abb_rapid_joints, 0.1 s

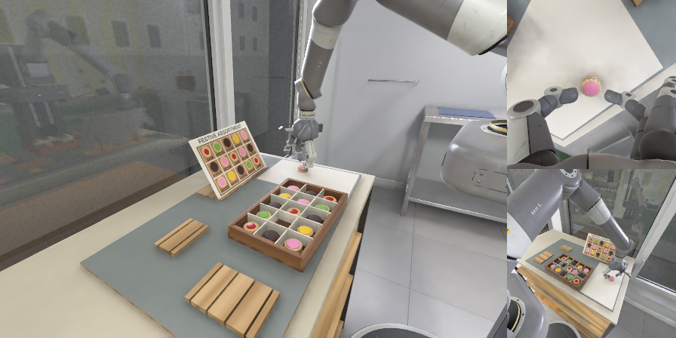R joints -21 55 -41 101 37 52 -24, 605 -95 43, 0 0 -100, 81 -58 0, 43, tips 0 -34 158, 30 123 159, 0 32 160, -30 124 157. Torso joints 882. Base. Camera 123 677 414, 64 -65 -41, -72 -69 -1
MoveAbsJ [-20.8,55.0,-40.8,100.9,36.7,51.5,-24.4], vmax, fine, tool0;
g_MoveTo 42.7;
Set_thumb [0.0,-34.2,157.8];
Set_index [30.3,122.8,158.8];
Set_middle [0.0,31.9,160.3];
Set_ring [-30.3,124.3,157.1];
Set_torso [881.5];
Set_base [0.0,0.0,0.0];

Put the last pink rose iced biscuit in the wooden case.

MoveAbsJ [-20.2,56.1,-40.0,100.3,37.6,50.7,-24.4], vmax, fine, tool0;
g_MoveTo 43.1;
Set_thumb [0.0,-34.8,157.9];
Set_index [30.3,124.8,156.8];
Set_middle [0.0,32.3,160.2];
Set_ring [-30.3,123.7,157.2];
Set_base [0.2,0.0,0.0];
